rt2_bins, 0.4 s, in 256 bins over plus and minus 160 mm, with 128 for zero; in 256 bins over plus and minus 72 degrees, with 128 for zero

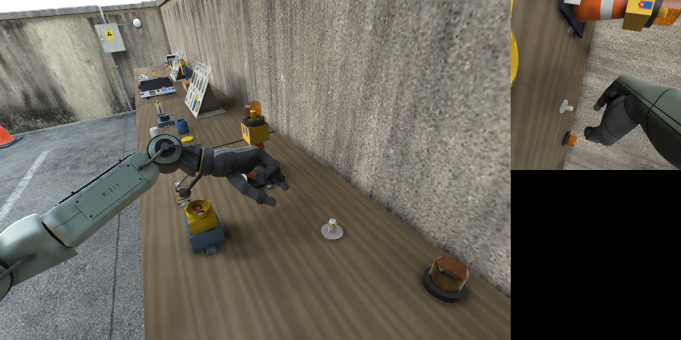R 677 188 145, 62 -62 -47, 71 70 2, 25, tips 20 26 148, 20 87 150, 8 52 89, -13 49 79. Base. Camera 559 -261 503, 14 84 -53, 97 -22 -9

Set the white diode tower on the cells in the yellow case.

0 194 114 105 132 133 129 200 128 128 128 128 128 128 128 128 128 128 128 128 128 128 128
